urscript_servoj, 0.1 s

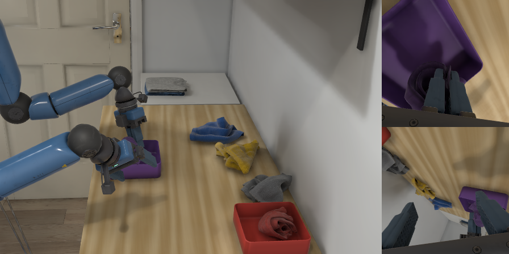R joints -8 -6 119 30 -75 -80, 496 -48 952, 50 56 -66, -85 16 -51, 89. L joints 10 4 106 13 -98 -142, 501 236 872, 23 -19 -95, 66 -69 30, 10. Torso joints 707. Base. Camera 501 -1135 1590, 11 90 -43, 99 -11 3
servoj([-0.1406, -0.0981, 2.0797, 0.5243, -1.3031, -1.3951]) # right
rq_move(13) # right
servoj([0.1669, 0.0724, 1.8472, 0.2271, -1.7123, -2.4825]) # left
rq_move(228) # left
set_torso([0.707])
set_base([0.000, 0.000, 0.0000])

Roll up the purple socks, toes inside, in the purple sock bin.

servoj([0.1992, 0.0433, 1.9090, 0.3302, -1.6431, -2.4686]) # left
rq_move(236) # left
set_base([0.000, 0.000, 0.0002])
